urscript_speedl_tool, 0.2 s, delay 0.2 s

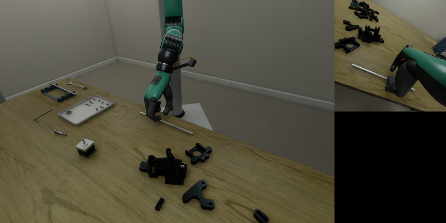R -51 438 647, 7 100 -6, -68 1 -73, 8, tips 24 38 133, 26 78 136, 8 55 92. Camera 467, -4 54 84, 100 7 0

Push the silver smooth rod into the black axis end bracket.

speedl(in_tool([-0.001, 0.000, -0.004, 0.00, 0.00, 0.00]), a=5)
rq_move(237)
set_thumb([0.000, 0.000, 0.000])
set_index([0.000, 0.000, 0.000])
set_middle([0.000, 0.000, 0.000])
